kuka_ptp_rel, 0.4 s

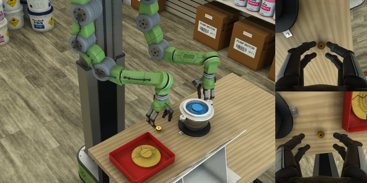R joints -26 -12 43 71 134 128 -103, 429 -30 905, -1 0 -100, -12 -99 0, 77, tips 18 -52 147, 18 41 147, -18 43 147, -18 -42 147. L joints 18 -6 22 88 133 130 93, 435 310 886, 0 0 -100, -92 39 0, 26, tips 18 21 147, 18 -21 147, -18 -21 147, -18 21 147. Torso joints 836. Base. Camera 1319 -943 2049, -60 52 -60, 64 77 2

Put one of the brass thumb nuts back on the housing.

R: PTP_REL {A1 0.05, A2 1.13, A3 -2.75, A4 -0.87, A5 2.42, A6 -3.98, A7 2.37}
R: GRIP(44.8)
R: SET_thumb({thumb_x 0.0, thumb_y 12.6, thumb_z 0.0})
R: SET_index({index_x 0.0, index_y -13.6, index_z 0.1})
R: SET_middle({middle_x 0.0, middle_y -14.3, middle_z 0.1})
R: SET_ring({ring_x 0.0, ring_y 14.2, ring_z 0.1})
L: GRIP(26.1)
